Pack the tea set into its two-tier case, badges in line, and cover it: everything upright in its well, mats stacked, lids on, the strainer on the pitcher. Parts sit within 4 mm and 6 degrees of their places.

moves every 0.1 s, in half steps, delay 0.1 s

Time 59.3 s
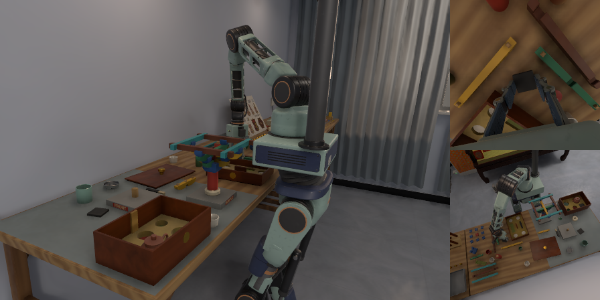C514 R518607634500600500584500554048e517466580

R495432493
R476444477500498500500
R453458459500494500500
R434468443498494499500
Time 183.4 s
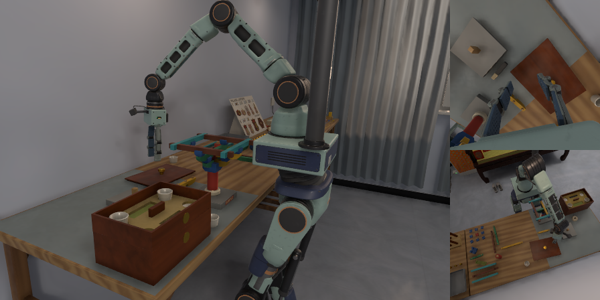C514 R434585562496600497447500585066e502456551

R503516604
R505518607503500499500
R507518608503500499500
R506518605
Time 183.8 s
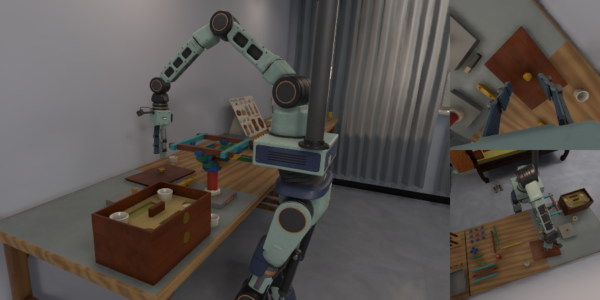C514 R435588582497600499448500585068e502463562

R506518605503502499500
R507518604
R509518605503500499500
R511520605503500499500
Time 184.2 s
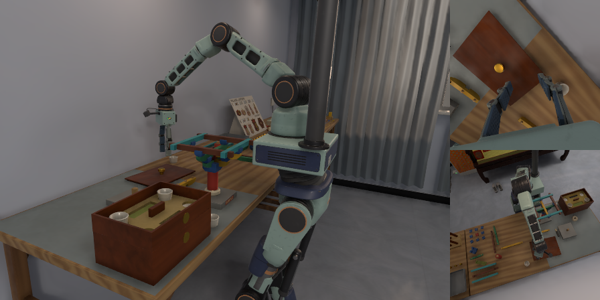C514 R436592604498600500448500585068e503473572

R509520605501502498500
R508518597503502499500
R508516584503500499500
R507512568503500499500
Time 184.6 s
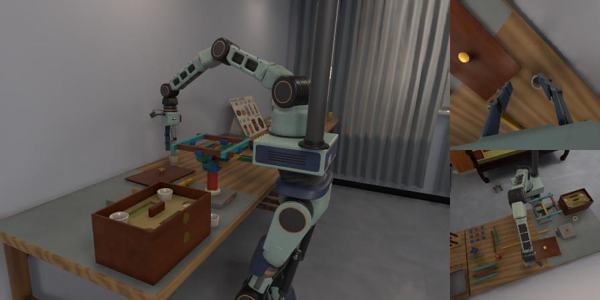C514 R438596625500600500449500586068e503486580

R503508548
R501504530
R500502513
hold
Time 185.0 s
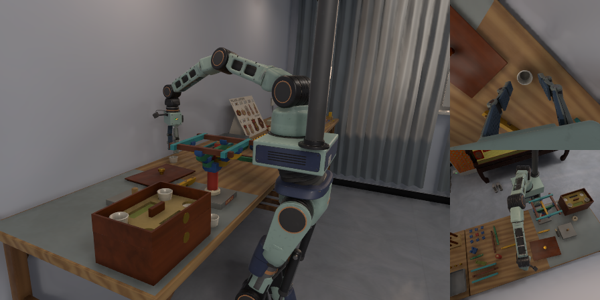C514 R439597633500600501449500586068e503492583

hold
hold
hold
R499520497
R502542496
